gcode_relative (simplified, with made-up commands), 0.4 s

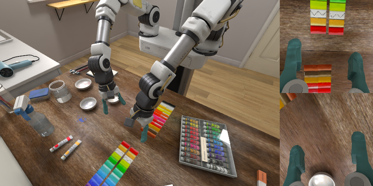R 559 2 100, 9 34 -94, 97 -25 0, 72. L 594 151 103, 35 -6 -93, -17 -99 0, 72. Camera 790 324 552, -56 -44 -70, -62 79 0

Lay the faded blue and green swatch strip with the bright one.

T2 G91 G1 X-8.4 Y5.7 Z7.8
